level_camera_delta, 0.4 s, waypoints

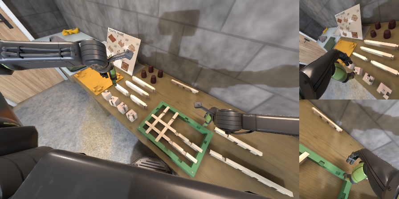R 306 502 236, -3 100 -1, 62 3 79, 38, tips 15 20 124, 24 73 125, 6 73 125, -10 40 67, -21 39 59. L -180 348 385, 0 100 0, 33 0 -95, 28, tips 15 -25 125, 23 -68 126, 6 -68 126, -10 -40 66, -22 -39 60. Base. Camera 602, 0 80 60, 100 0 0

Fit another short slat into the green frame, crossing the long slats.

R642502449500498497499t500500500i499500500m500500500r499500500l499500500 L501500500500500500501t500500500i500500500m500500500r500500500l500500500 B500500500
